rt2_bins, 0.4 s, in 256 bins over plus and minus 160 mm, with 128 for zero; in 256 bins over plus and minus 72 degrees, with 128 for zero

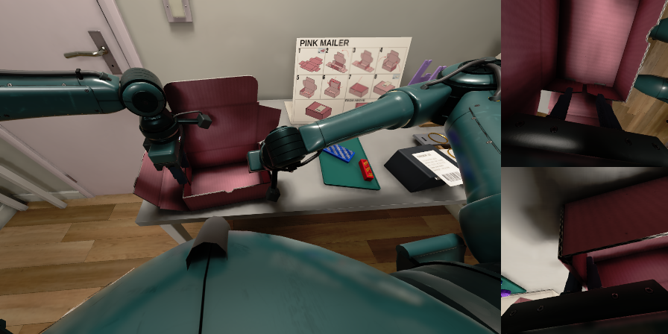R 422 -111 39, 54 2 -84, -3 100 0, 9. L 406 109 80, 1 -1 -100, -100 3 -1, 44. Base. Head -10 49. Camera 103 -14 418, 64 -12 -76, -18 -98 0

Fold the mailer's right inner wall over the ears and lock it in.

0 128 128 111 128 128 129 235 128 128 128 128 128 128 152 128 128 128 128 128
